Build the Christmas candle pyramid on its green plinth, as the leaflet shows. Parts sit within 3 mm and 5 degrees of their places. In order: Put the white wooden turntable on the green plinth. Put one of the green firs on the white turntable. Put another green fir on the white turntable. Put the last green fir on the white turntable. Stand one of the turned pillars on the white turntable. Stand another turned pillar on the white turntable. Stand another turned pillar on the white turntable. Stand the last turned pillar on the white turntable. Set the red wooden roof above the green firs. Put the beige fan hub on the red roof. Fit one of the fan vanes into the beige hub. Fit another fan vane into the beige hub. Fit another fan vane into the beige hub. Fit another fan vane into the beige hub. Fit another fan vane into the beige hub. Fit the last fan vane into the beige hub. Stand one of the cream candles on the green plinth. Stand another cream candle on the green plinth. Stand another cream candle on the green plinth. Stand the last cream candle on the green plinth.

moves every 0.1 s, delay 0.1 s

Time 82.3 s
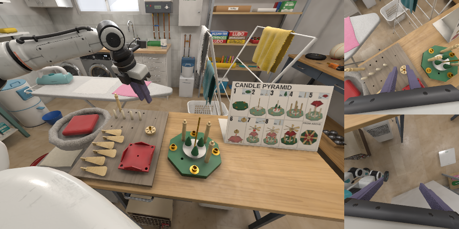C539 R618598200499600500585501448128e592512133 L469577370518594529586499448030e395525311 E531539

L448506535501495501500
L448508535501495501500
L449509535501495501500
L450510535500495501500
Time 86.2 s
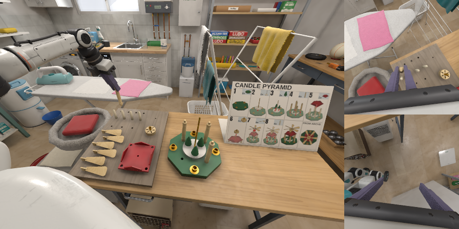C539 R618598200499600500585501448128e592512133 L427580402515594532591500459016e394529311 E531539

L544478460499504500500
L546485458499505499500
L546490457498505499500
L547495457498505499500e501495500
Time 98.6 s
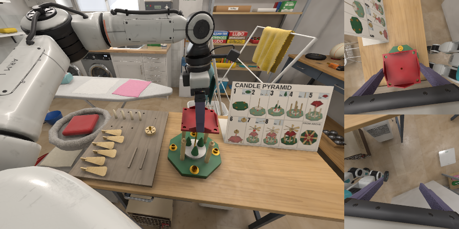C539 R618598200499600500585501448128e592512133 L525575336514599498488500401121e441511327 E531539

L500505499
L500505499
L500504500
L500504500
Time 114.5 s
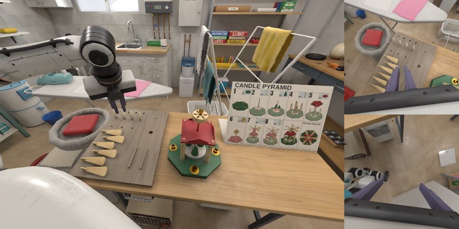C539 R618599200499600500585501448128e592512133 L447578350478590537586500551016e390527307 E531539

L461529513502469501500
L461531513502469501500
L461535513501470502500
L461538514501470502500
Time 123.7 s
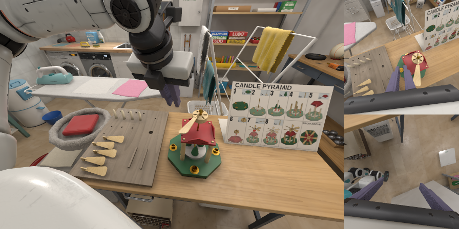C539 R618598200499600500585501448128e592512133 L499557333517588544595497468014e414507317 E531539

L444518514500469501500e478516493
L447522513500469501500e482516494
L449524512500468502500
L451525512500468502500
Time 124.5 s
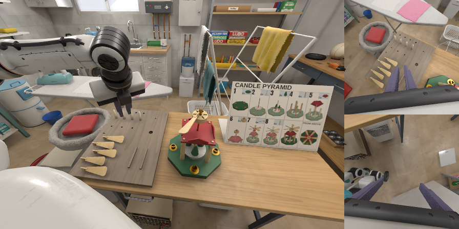C539 R618598200499600500585501448128e592512133 L453576343474588539581499558017e396523312 E531539

L457536510500470501500
L457539510500470501500
L458542510500471501500
L460542510500473501500
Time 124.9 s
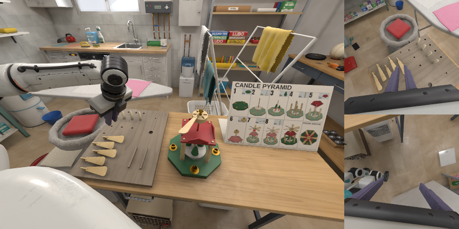C539 R618598200499600500585501448128e592512133 L434592348458588522546500589017e391532309 E531539

L464540509500477500500
L474532507501486500500
L484522505501493500500
L493511503
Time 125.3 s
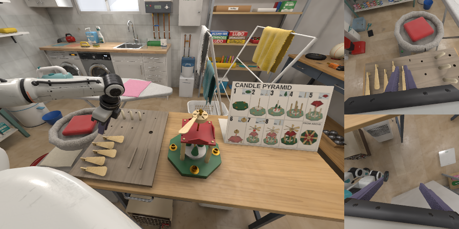C539 R618598200499600500585501448128e592512133 L419609351452588506514501599017e389537306 E531539

hold
hold
hold
hold
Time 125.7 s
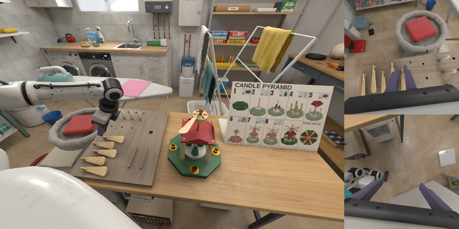C539 R618598200499600500585501448128e592512133 L417612352452588506512500599017e388537306 E531539

hold
L501500500
hold
L501500500
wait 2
L500507500
L499515500
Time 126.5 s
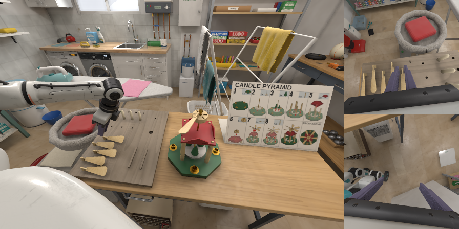C539 R618598200499600500585501448128e592512133 L417612352453588506512500599017e388537306 E531539

L499517500
L500515500
L500509500
L500503500
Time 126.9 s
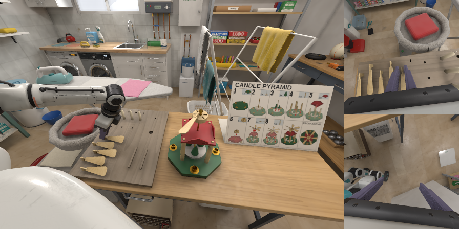C539 R618598200499600500585501448128e592512133 L417618352452588505512500599017e390538308 E531539

hold
L500500500500500500483
hold
hold
hold
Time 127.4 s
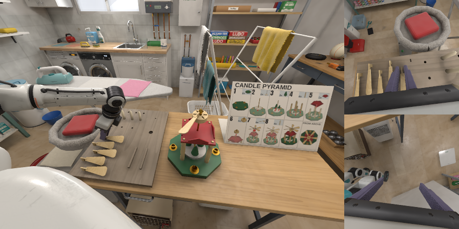C539 R618598200499600500585501448128e592512133 L417619352452588506512500599013e390538308 E531539

hold
hold
L500490500500501500500
L502478501501504500500
L507466502501514500500
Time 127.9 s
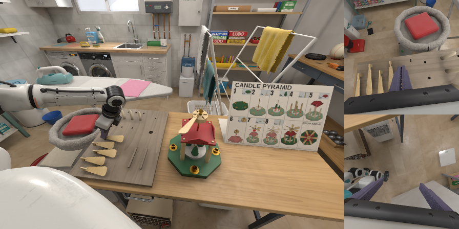C539 R618598200499600500585501448128e592512133 L417618352452588506512500599003e389538307 E531539

L513460504501524500500
L521460504502528500500
L526464503502530500500
L530469502502531499500
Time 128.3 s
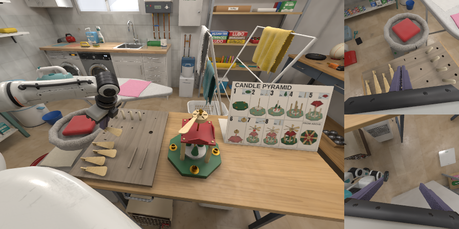C539 R618598200499600500585501448128e592512133 L423601354458588523542497591003e385538303 E531539

L532473501501531498500
L533476500501531498500
L533478499501530498500
L534480498501530498500
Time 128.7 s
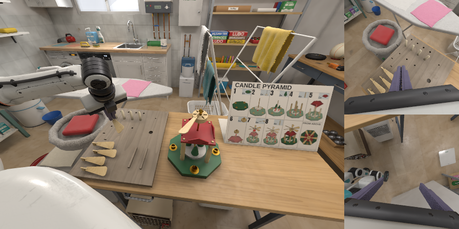C539 R618598200499600500585501448128e592512133 L436589354475588541579494561003e383539300 E531539

L534482498501531498500
L534484498501531498500
L535484497501531498500
L536485495500531497500
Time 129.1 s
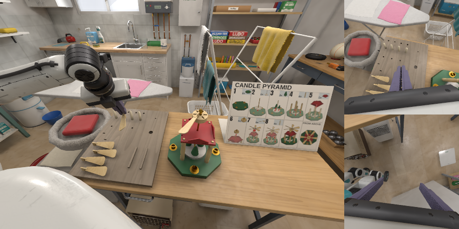C539 R618598200499600500585501448128e592512133 L451581353499587549598491518003e382539298 E531539

L535486495500531497500
L535486494500531497500
L536487493499531498500
L536487493499531498500
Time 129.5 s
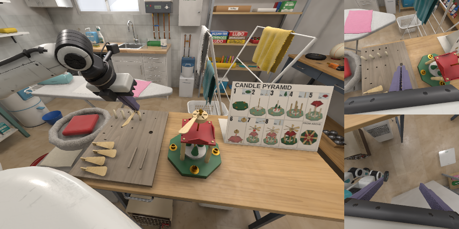C539 R618598200499600500585501448128e592512133 L467574351525587543595487471003e383538299 E531539

L536488492499531498500
Re500500500 L536488491499531497500e511485512
L536489491499531498500
L536488491499531498500
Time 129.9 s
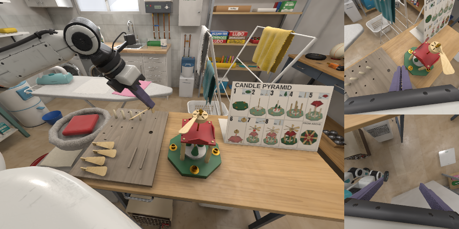C539 R618598200499600500585501448128e592512133 L483569347544586525571484431003e387533304 E531539

L538490489498531498500
L539489489498531498500
L540490489498531499500
L543490488499530499500
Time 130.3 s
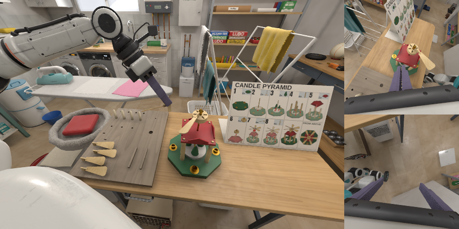C539 R618598200499600500585501448128e592512133 L500564342552585499531480407003e398525314 E531539

L543490488499528499500e548484523
L536493490499520499500e541486516
L526496494499511499500e528493510
L513497497500504499500
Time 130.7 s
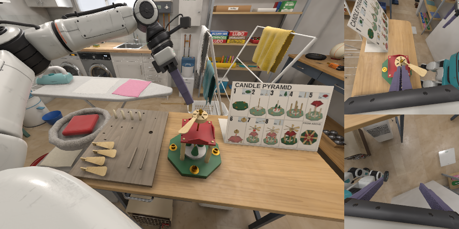C539 R618598200499600500585501448128e591512133 L517560338547585476492477403003e418517324 E531539

hold
hold
hold
hold
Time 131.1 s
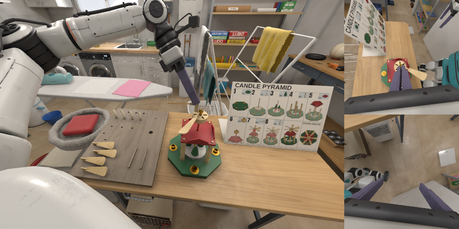C539 R618599200499600500585501448128e592512133 L521559337547584475489477403003e421517325 E531539

hold
hold
L499500501
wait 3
L500501500
L499503500499501500500
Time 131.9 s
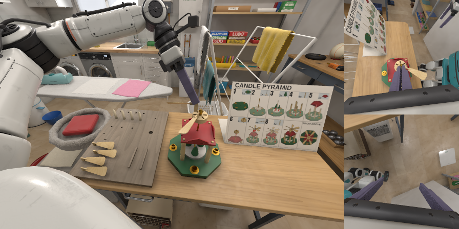C539 R618599200499600500585501448128e592512133 L521559337547584475489477403003e421517325 E531539

L499505500
L500505500
L500504500
L500504500
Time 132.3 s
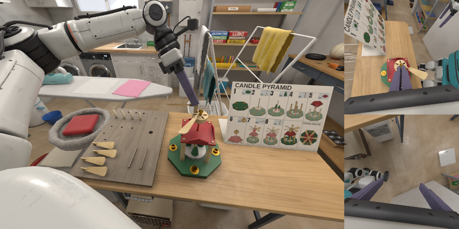C539 R618599200499600500585501448128e592512133 L520561337547584474488476404003e421518325 E531539

L500504501
L501504502
L501503502502500500500
L500501499507500499500
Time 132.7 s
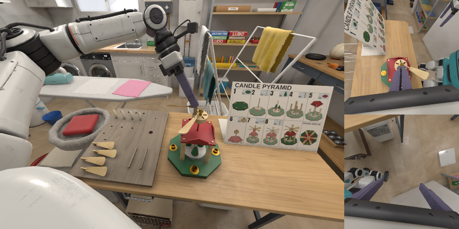C539 R618599200499600500585501448128e592512133 L521563338547584474488476404003e421519325 E531539

L499500497510500499500
L499500496510500499500
L500501497509500499500
L500502497509500499500
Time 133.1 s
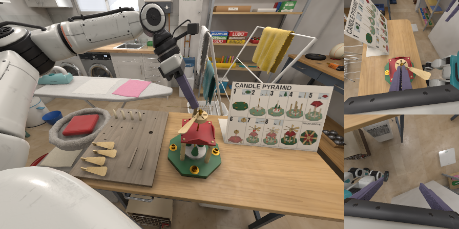C539 R618599200499600500585501448128e592512133 L520563337548586484488489401003e418518324 E531539

L499503498509500499500
L500503498507500499500
L500504499
L500505500
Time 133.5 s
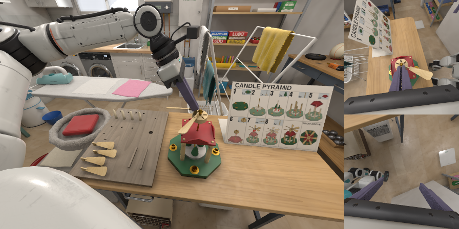C539 R618599200499600500585501448128e592512133 L520564336549587496488502401003e415518322 E531539

L500505501
L500503500
L500501500
hold
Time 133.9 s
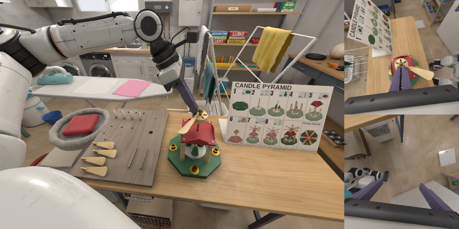C539 R618599200499600500585501448128e592512133 L520566336549587496488502401003e415519322 E531539

hold
L500500500500500500511
hold
hold
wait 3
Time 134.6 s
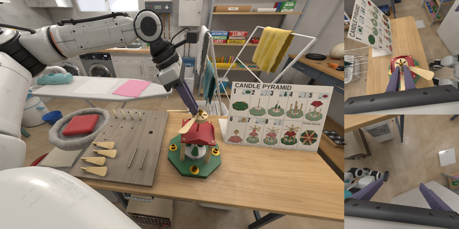C539 R618599200499600500585501448128e592512133 L520566336549587496488502401014e414519322 E531539

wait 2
L495492500e497496497
L489484501e493494494
L481481502
L473484502
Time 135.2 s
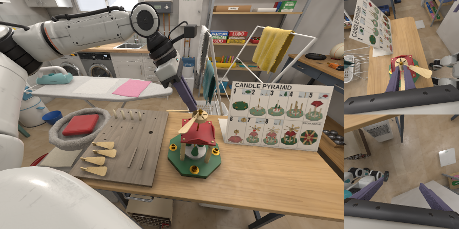C539 R618598200499600500585501448128e592512133 L518562336550587496488502401014e413517321 E531539

L459492503
L446502504499500501503
L440511505
L439518505
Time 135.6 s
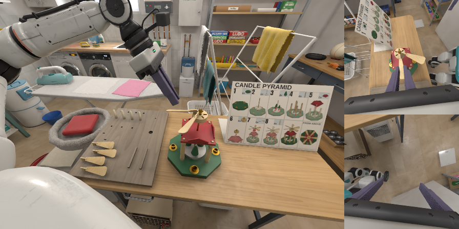C539 R618598200499600500585501448128e591512133 L501559337549587496488502401014e400523315 E531539

L440523505
L441526505500500501503
L442530504
L443531503499500502500
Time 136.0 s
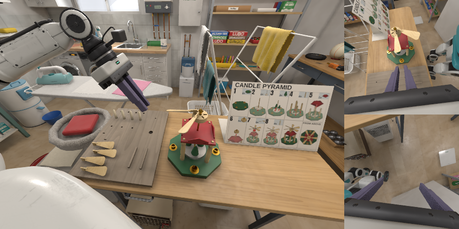C539 R618598200499600500585501448128e592512133 L474568339550587496488502401017e384536301 E531539

L444533503e483526467
L445534504
L447535504
L447537503
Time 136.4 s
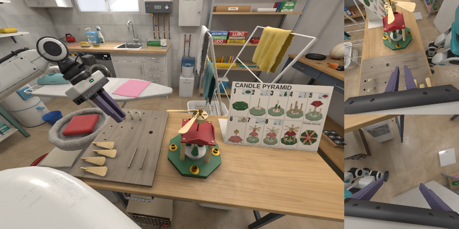C539 R618598200499600500585501448128e592512133 L450582341549587495488501401017e376548286 E531539

L448538503
L449538502e496511481
L452538502500500502500e498510486
L456536502
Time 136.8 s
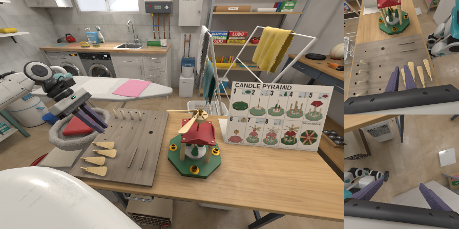C539 R618598200499600500585501448128e592512133 L427599342549587495488501401017e373554275 E531539

L467528502
L478519501500499501500
L489510501
L497503501500500501500
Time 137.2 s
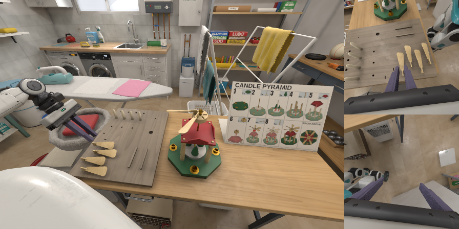C539 R618598200499600500585501448128e592512133 L412611342548587494488500401017e372555271 E531539

hold
hold
hold
hold
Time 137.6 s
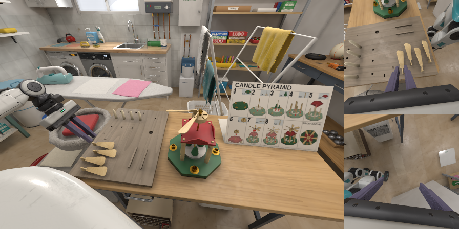C539 R618598200499600500585501448128e592512133 L411612343548588494488500401017e372555272 E531539

L500507500
L499514499
L499517499
L499515500
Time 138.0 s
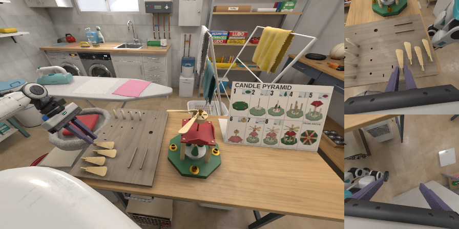C539 R618598200499600500585501448128e592512133 L411616342548588494488500401017e372555271 E531539

L500509501
L500503500
hold
L500500500500499500483
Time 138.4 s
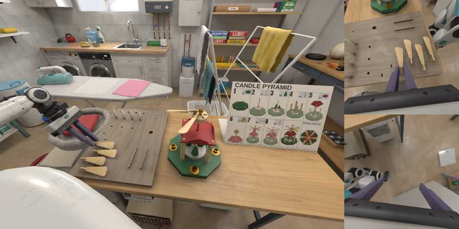C539 R618598200499600500585501448128e592512133 L411619342548588494488500401017e372555272 E531539

hold
L500500500500500500500
hold
hold
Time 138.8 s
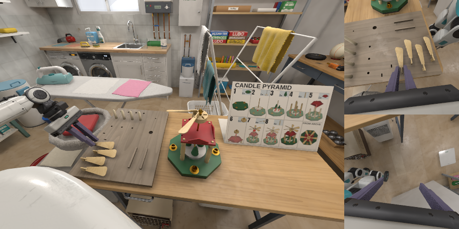C539 R618598200499600500585501448128e592512133 L411619342548588495489500401005e372555271 E531539

hold
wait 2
L500490500e500502499
L501479500e500501499
L505466499e500499501
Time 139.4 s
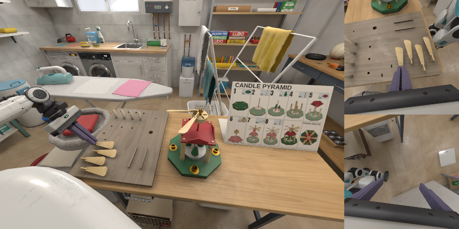C539 R618598200499600500585501448128e592512133 L411618342548588495489500401003e372556271 E531539

L511455497498500500500e500495504
L521450495e501494509
L532450493497501500500e502493514
L540454492496501499500
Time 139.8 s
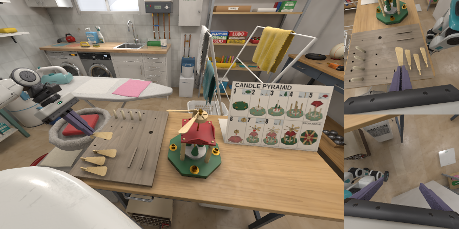C539 R619598200499600500585501448128e592512133 L416599341547588494489499401003e372554273 E531539

L545458492496501499500
L548461492496500499500
L551465492496500499500
L553468492496500499500
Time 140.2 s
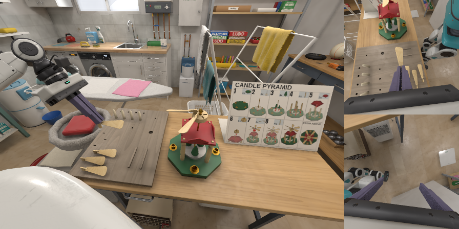C539 R618598200499600500585501448128e592512133 L435580338547588489489494401003e374549282 E531539

L555471493495500499500
L556473494496501499500
L557475495496501499500
L558476496496500499500
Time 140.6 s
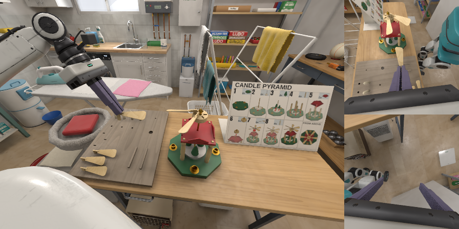C539 R618598200499600500585501448128e592512133 L459567335547587484488488401003e381540296 E531539

L558478497496500499500e528474531
L558480497497500499500e531471528
L559481499497499498500
L560484500497499498500
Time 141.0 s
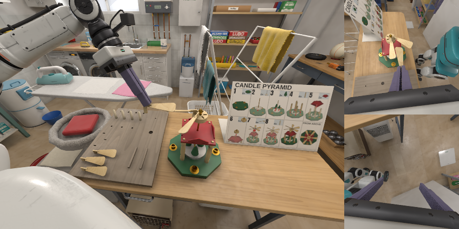C539 R618598200499600500585500448128e592512133 L484557333547586478487482402003e394528311 E531539

L561487501497500499500
L562490503e547479521
L561495504499500499500e548482517
L554504505e542490513
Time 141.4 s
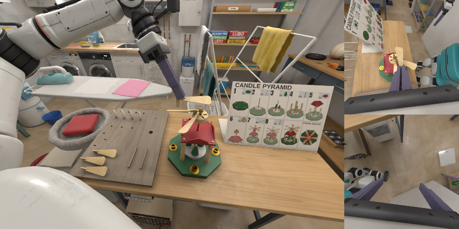C539 R618598200499600500585500448128e592512133 L511551333547584474487478403003e414518322 E531539

L544513507e534498510
L528518506e519504506
L513519504e506506503
L504512503
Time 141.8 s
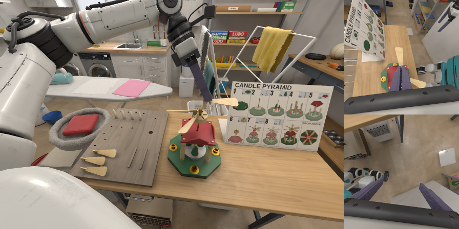C539 R618598200499600500585501448128e591512133 L531556335547584473487477404003e430515327 E531539

hold
hold
hold
L499501501500500499500
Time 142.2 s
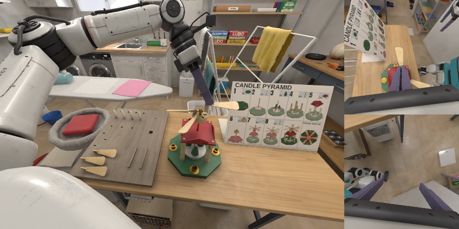C539 R618598200499600500585501448128e592512133 L532559336548584474487477403003e431516327 E531539

L499502501499499498500
L500504501499499498500
L500504501
L500505501
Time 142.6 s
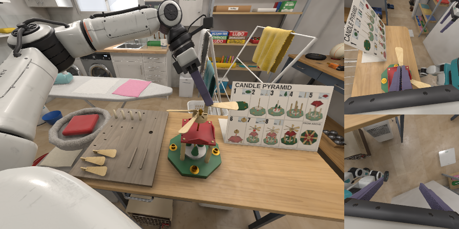C539 R618598200499600500585501448128e592512133 L532560336550583474488477404003e429517327 E531539

L500505500
L500504501
L500503502
L500503501502500499500
